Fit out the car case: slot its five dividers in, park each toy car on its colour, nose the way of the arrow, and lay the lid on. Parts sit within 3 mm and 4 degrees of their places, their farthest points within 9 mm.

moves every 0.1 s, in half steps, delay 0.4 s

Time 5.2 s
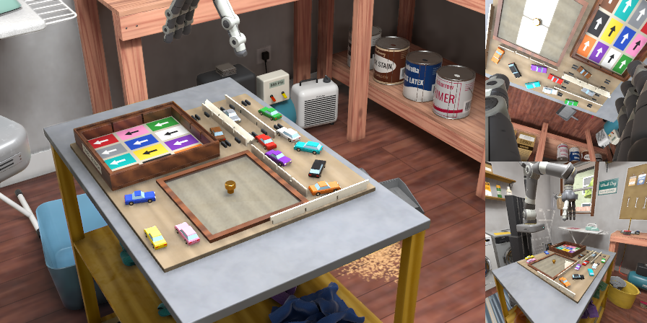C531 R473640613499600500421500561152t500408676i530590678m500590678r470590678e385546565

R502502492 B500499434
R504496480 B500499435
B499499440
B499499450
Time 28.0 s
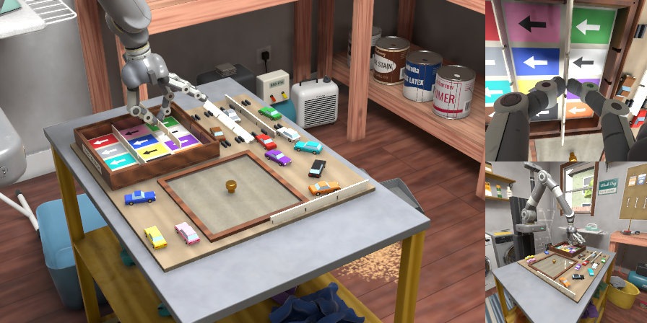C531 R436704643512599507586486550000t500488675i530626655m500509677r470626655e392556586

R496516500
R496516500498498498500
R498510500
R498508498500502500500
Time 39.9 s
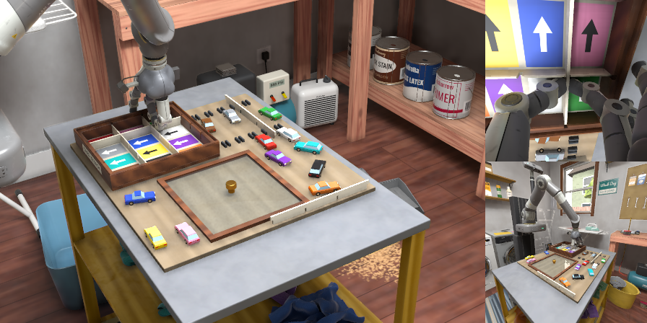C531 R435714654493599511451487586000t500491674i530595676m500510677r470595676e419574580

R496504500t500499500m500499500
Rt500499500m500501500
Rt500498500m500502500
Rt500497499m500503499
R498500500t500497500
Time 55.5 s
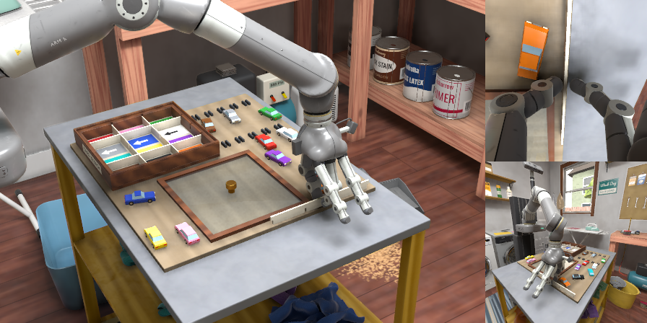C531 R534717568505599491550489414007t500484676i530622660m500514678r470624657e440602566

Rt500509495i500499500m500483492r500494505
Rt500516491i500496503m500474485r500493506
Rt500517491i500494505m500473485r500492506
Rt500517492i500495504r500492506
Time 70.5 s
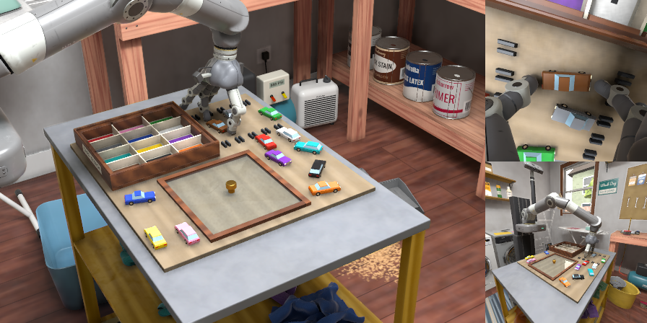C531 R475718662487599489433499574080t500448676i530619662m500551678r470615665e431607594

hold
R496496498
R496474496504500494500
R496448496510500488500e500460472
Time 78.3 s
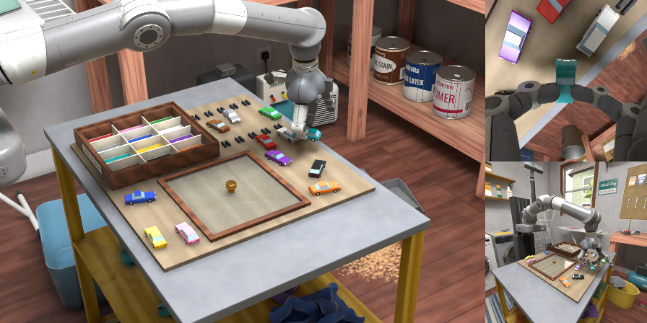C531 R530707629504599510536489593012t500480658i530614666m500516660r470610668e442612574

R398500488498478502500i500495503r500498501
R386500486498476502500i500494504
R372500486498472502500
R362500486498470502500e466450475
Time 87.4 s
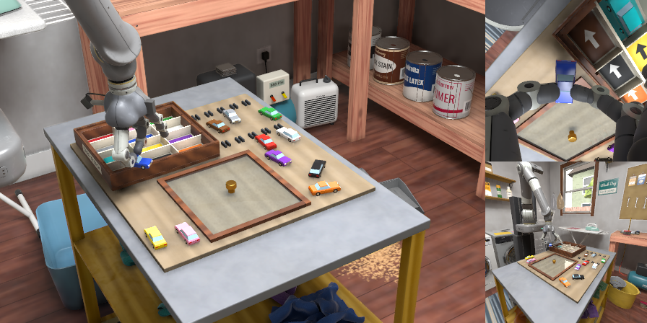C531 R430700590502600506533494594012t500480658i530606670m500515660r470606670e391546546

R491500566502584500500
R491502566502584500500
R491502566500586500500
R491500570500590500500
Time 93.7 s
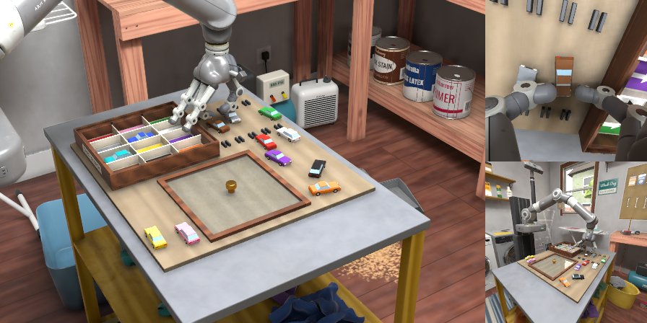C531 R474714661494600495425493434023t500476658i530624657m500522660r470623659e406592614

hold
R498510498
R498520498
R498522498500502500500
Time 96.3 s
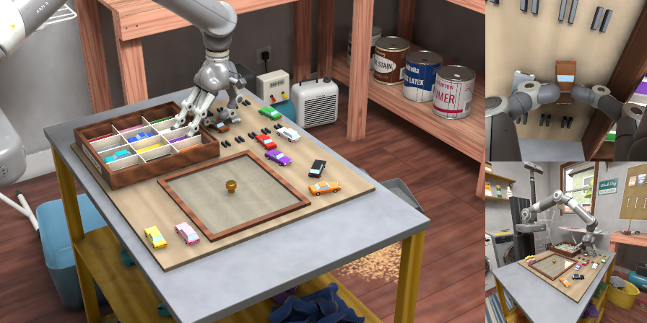C531 R474718661494600495424492435013t500480658i530614665m500516660r470614666e407595615

R482426482500486500500r500496502
R459434459498470502500i500499500m500496498
R437452435498454502500i500502499r500498501e479432460
R417474415496440502500
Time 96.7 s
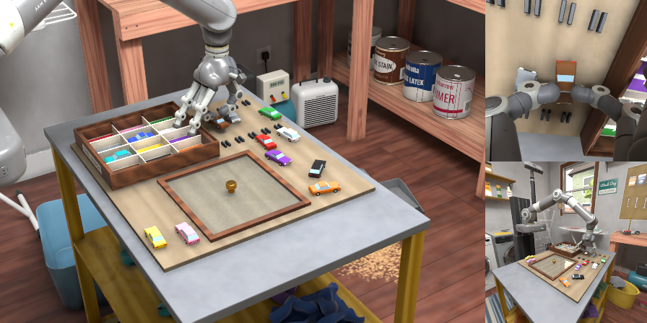C531 R474713660495600495425493435013t500480658i530607670m500516660r470609668e406592614

R408492400494432502500t500503498i500501499
R402502396494428504500i500499501r500499500
R400502394494426502500i500498501
R400500392494426500500r500499501
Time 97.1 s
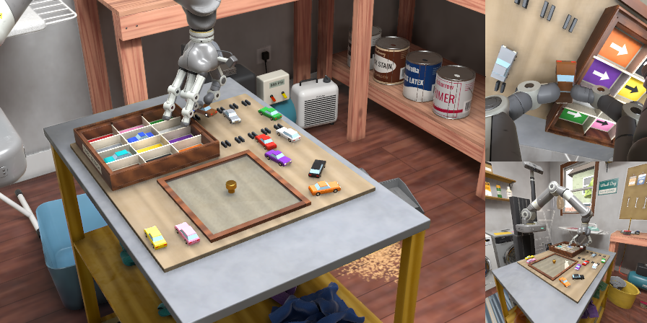C531 R464700650496600493445492417013t500480658i530607670m500516660r470606670e399576607

R400500396492428500500
R408502402492432500500
R417504413494440500500
R441512437496458500500
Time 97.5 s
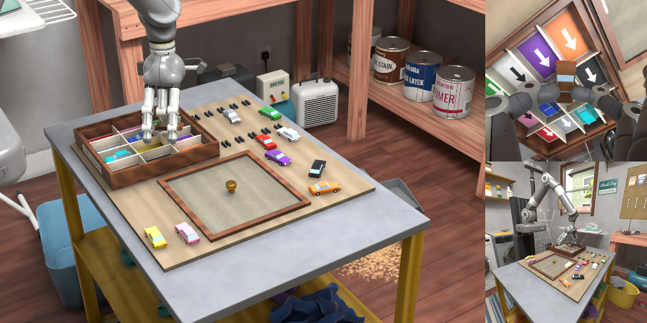C531 R443700627501599489497489401013t500480658i530606670m500516660r470606670e389559594

R465524463496476502500
R484534486496490502500e530518523
R494534496m500496499e534522529
R498520498t500502499i500502499r500502499
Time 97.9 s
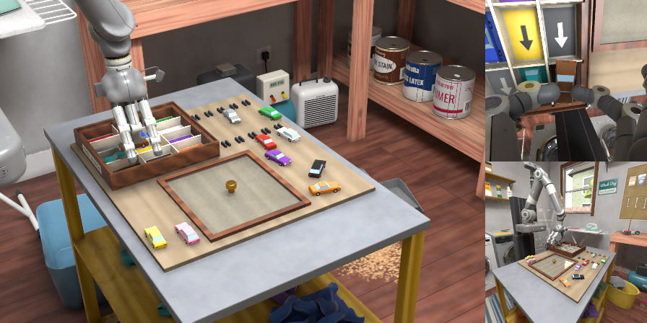C531 R424700607508599487544485411013t500480658i530606671m500516660r470606671e378548581

Ri500503498r500503498
Ri500504498r500503498
Ri500503498
hold
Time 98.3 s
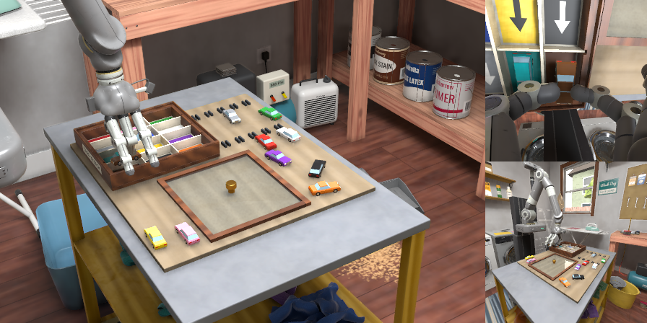C531 R421707604508599486550484415013t500480658i530606671m500516661r470606671e379550582

hold
R498512498r500501499
R498522498
R498528498
R498526498
R498520498
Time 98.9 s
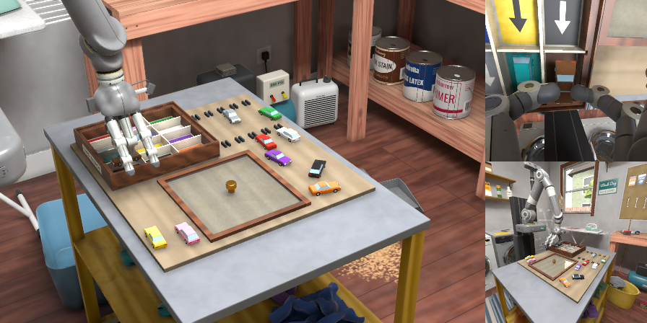C531 R421707604508599486550484415012t500480658i530610668m500516661r470609669e380550583

R498514498
hold
hold
Rt500501499m500497498
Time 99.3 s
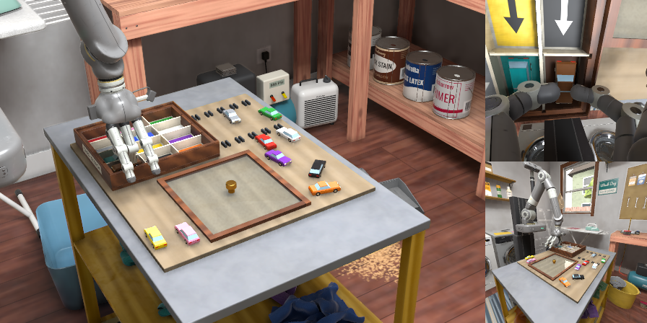C531 R421712604508599486550484415012t500480658i530610668m500516661r470610668e382553587

Rm500499500
Rt500499500m500501500
Rt500498500m500503500
Rt500496500m500504500
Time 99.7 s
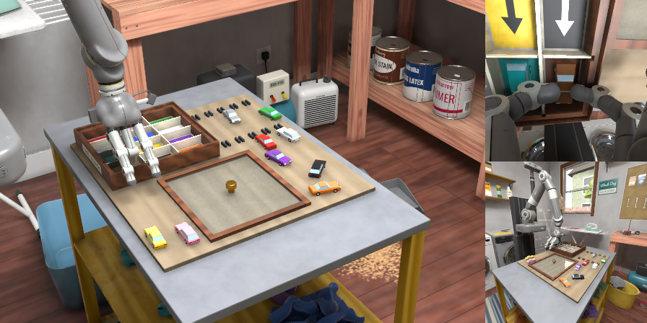C531 R421714604508599486550484415012t500480658i530610668m500516661r470610668e383554588

Rm500504500
Rt500496500
Rt500497501m500503500
Rt500497501
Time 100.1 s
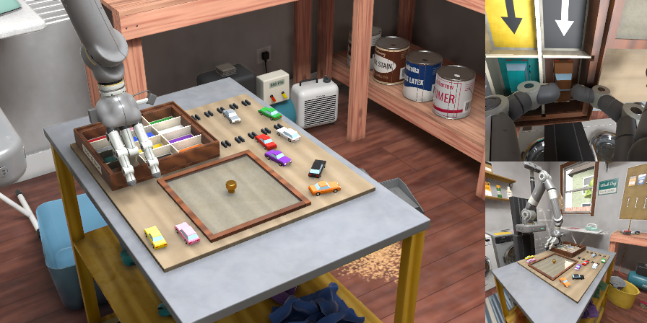C531 R421714604508599486550484415015t500479657i530610668m500518661r470610668e383554589

hold
Rt500497501
Rm500501501
hold
Rt500497502m500502501
R498490498t500497502
R498476498
R500466494502496498500t500501500i500505497r500505497
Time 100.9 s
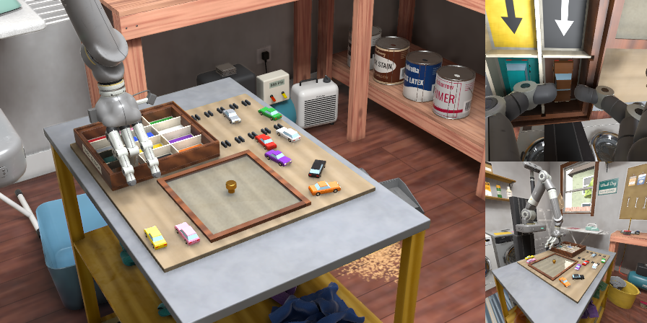C531 R421713604508599486550484415022t500476657i530610668m500521661r470610668e383554588

R504466484502490500500t500503499i500510493m500500499r500510493
R513480458500474502500i500511492r500511492
R523494436502456502500i500509493m500499499r500509493
R531500429504450502500i500506495r500506495
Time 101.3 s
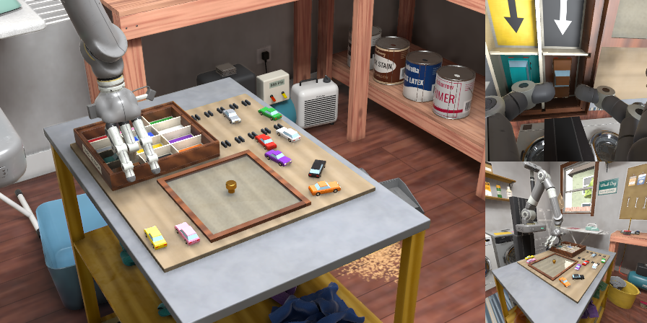C531 R421710604508599487550484415026t500473659i530610668m500522661r470610668e381552586

R537500429502450502500
R541502433502450502500i500502498r500502498e541504461
R537502433502452504500e537504463
R531500427500452504500r500501499e535504461
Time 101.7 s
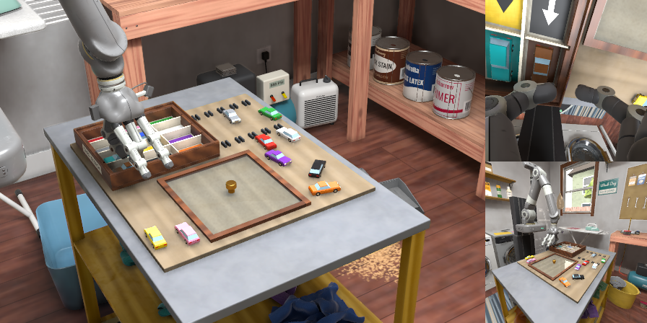C531 R426706594510599490569486429023t500476658i530622660m500522661r470622660e381548576

R527500426500452502500e533506457
R525502426500452502500e533506455
R517502424500452504500e529508454
R511500420500450504500e525506454
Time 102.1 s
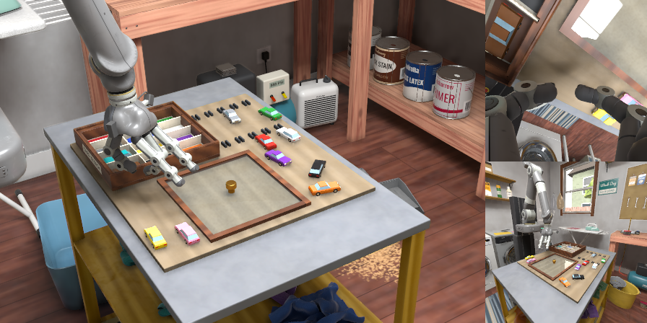C531 R435706577509600496593490464022t500476658i530624657m500522661r470624657e388547563

R509500420500450504500e521508454
R515502420500450504500e525512452
R523504420498448504500
R523510428498452502500
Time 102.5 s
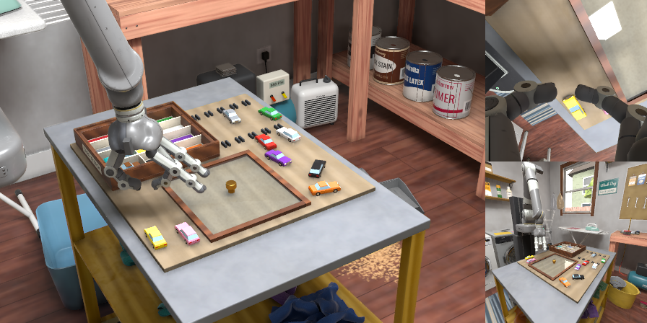C531 R439706563508600500600492495022t500476658i530624657m500522661r470624657e391547554

R515526452498468502500
R506536474498484502500
R504536490500494500500
R498528498
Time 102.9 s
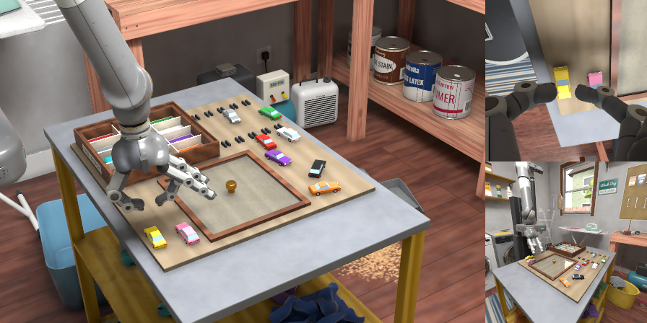C531 R443706546504600502594495533022t500476658i530624657m500522661r470624657e393548542

hold
hold
R498500498
hold
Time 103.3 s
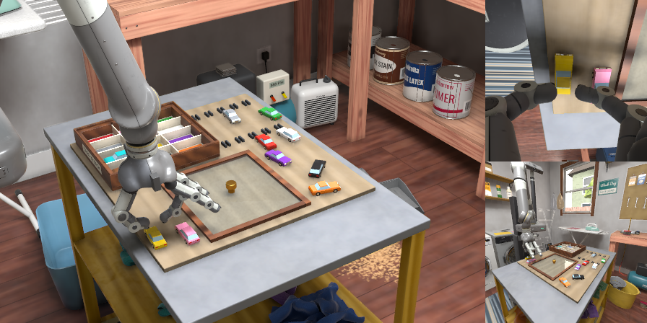C531 R445713541503600502590496544022t500476658i530624657m500522661r470624657e401552536

hold
R498512500500498500500
R498522500
R500522498
R500518498
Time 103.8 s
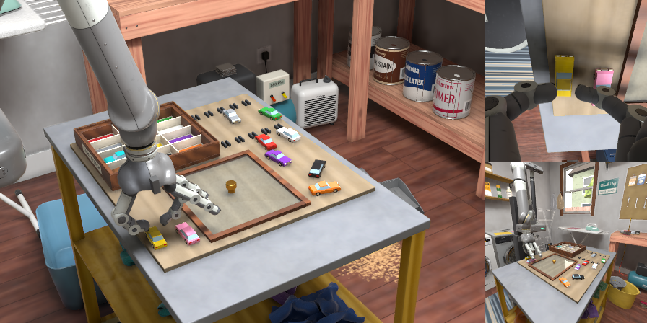C531 R445714541503600502590496544022t500476658i530624657m500522661r470624657e402553536

hold
hold
hold
hold
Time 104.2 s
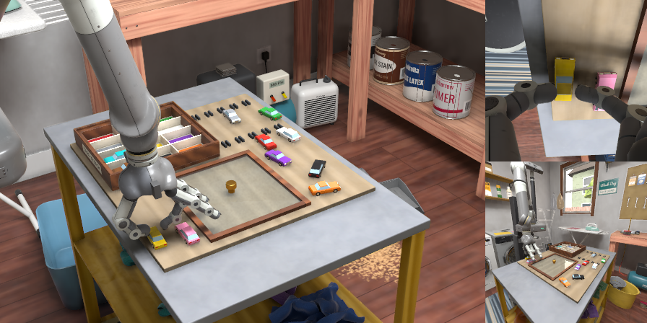C531 R445717541503600502589496545022t500476658i530624657m500522661r470624657e406555536

Rt500505500m500494500
hold
hold
Rt500499500m500494500
Rt500499500m500499499
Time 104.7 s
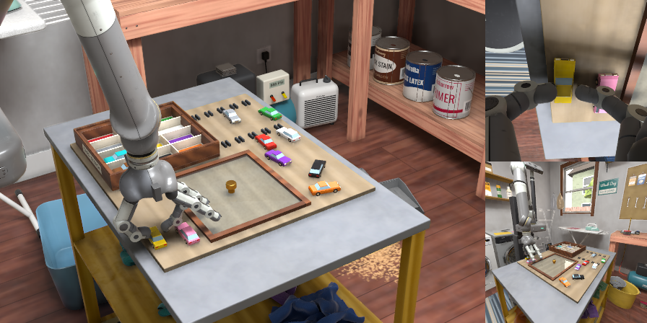C531 R445718541503600502589496545022t500476658i530624657m500521660r470624657e407556536

Rt500501499i500497502m500496498r500497502
Ri500493506r500493506
Rt500503499i500493506m500495498r500493506
Ri500492506r500493506
Ri500492506r500492506
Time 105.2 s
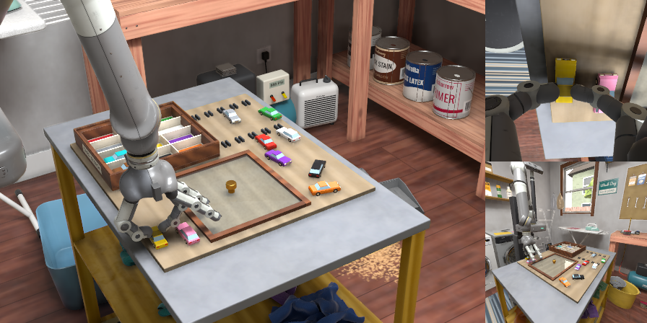C531 R445718541503600502589496545013t500479658i530624657m500515661r470624657e407556536

Ri500492506r500492506
Ri500492505r500493505
hold
R498504500
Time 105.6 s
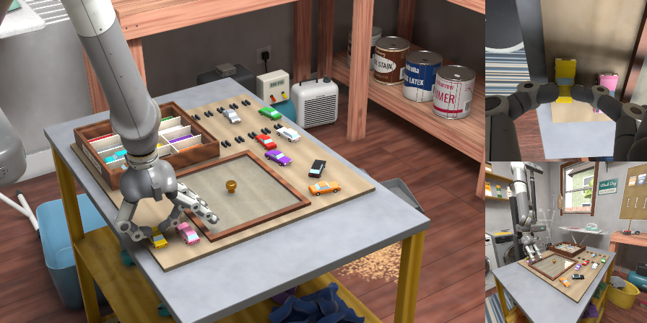C531 R445718541503600502589496545013t500479658i530617663m500515660r470617663e407556536

Ri500498501
hold
hold
R498486498
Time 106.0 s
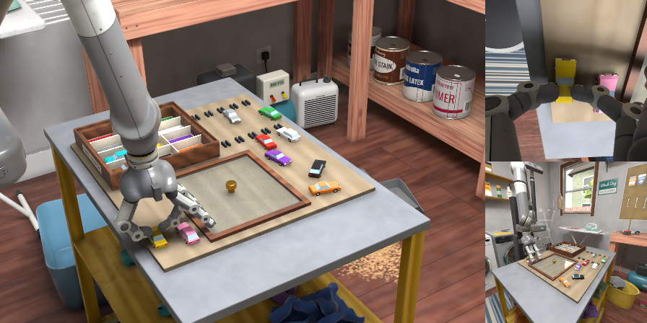C531 R445718541503600502589496545013t500479658i530607670m500515661r470609669e407556536

R498466500500498500500
R496442506500494500500
R494430518500490500500
R491436548500474500500
R487452580500458500500
R484474610500442500500
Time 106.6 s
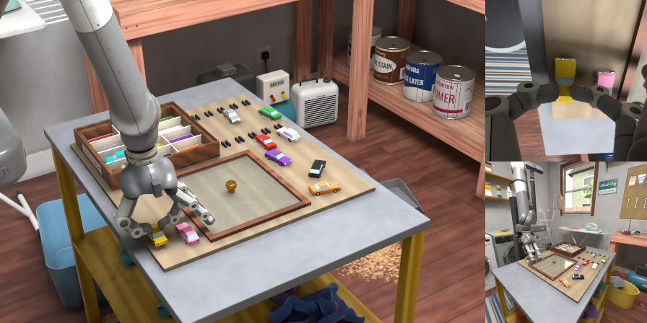C531 R445715541503600502589496545012t500479658i530606671m500515660r470609669e403554536

R480492628500432500500
R478502634502428500500
R478502636502426500500
R478502634502426500500
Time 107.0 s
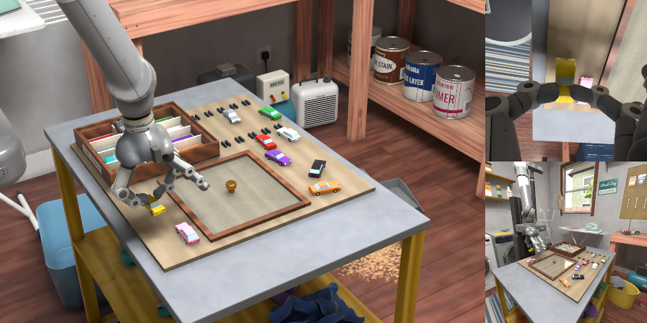C531 R444701552503600502579496562012t500479658i530606671m500515660r470609669e390546540

R478502636502428500500
R480502636502428502500
R480502634502428502500
R480500622504434500500
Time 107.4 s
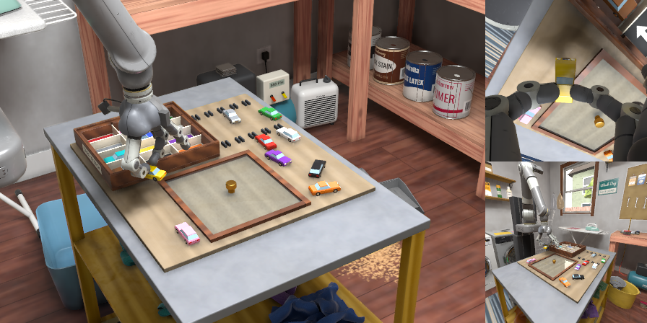C531 R439700584502600503528496596012t500479658i530606671m500515660r470609669e393548551

R482502606504444500500
R487514572502462500500
R493526540502478500500
R498532516502490500500
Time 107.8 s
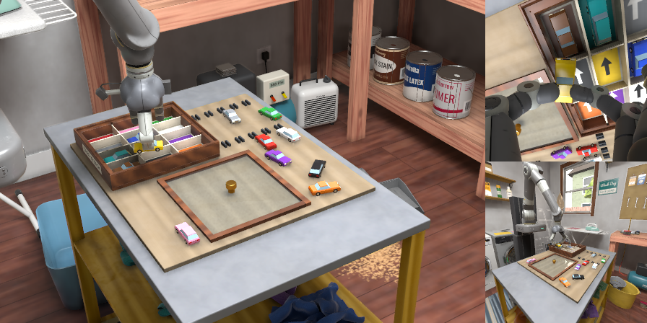C531 R435700611499600503480496598012t500479658i530606671m500515660r470609669e399551559

R498530502
R498518498
hold
hold
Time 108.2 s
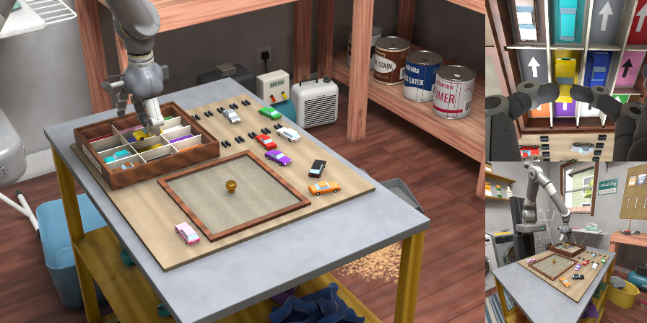C531 R432704628497600504450495586012t500479658i530606671m500515660r470609669e407558567

hold
R498502498
R498508498
R498518498
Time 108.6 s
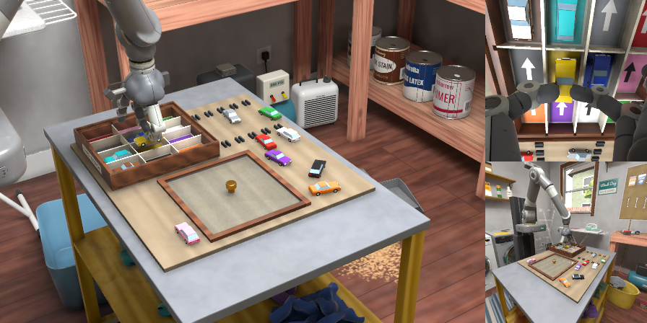C531 R432707628497600504449495586012t500479658i530606671m500515660r470609669e408559568

R498526500
R498526500
R498524498
R500518500
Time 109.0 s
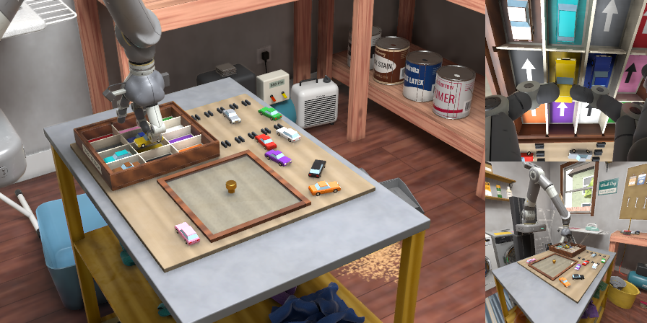C531 R432709628497600504450495586012t500479658i530606671m500515660r470609669e409560569

R500510500
R498504498
hold
hold
